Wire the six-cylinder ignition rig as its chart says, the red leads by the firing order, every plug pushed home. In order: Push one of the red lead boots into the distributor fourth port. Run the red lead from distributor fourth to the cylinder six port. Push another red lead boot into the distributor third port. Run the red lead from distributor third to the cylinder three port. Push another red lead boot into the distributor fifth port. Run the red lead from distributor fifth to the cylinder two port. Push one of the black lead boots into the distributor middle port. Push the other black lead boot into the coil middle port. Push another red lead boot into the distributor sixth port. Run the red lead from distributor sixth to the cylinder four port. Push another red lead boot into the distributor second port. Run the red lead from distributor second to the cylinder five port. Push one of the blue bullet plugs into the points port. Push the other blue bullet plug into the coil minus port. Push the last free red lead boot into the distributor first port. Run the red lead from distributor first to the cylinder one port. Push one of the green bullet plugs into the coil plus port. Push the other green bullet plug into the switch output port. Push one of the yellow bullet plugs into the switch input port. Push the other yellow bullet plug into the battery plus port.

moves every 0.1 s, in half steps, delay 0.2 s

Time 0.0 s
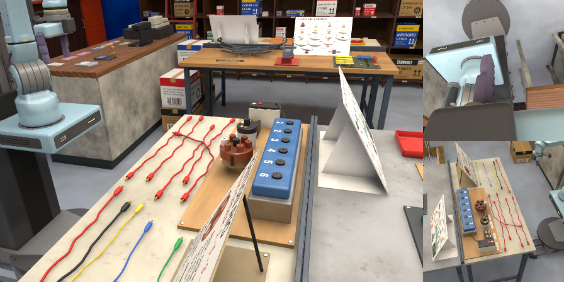C526 R393552506500600501470501405072e337478560

hold
B505500500
B517500500
B532500500
B544500500
B550500500
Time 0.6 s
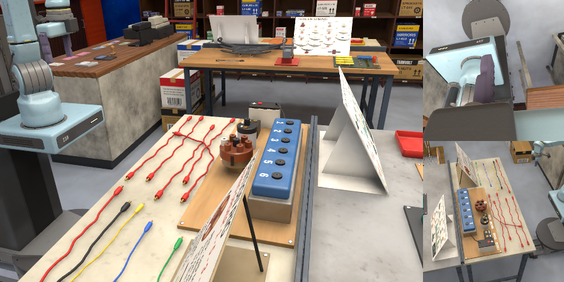C526 R399552504500600501470501405072e343478558

B551500500
B542500500
hold
hold
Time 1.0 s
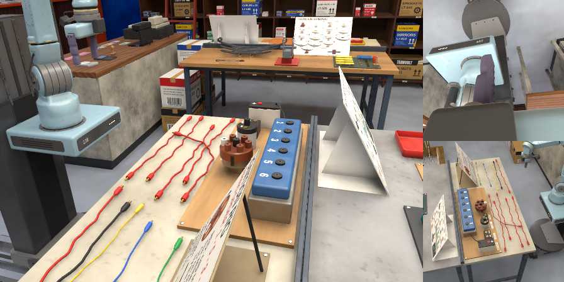C526 R419553498500600501470501405072e359478553

hold
hold
hold
hold
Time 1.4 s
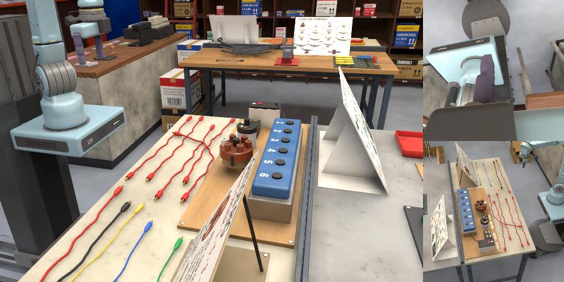C526 R420552497500600501470501405072e364478552

hold
hold
hold
R500506500e500506500
R500522500e500522500
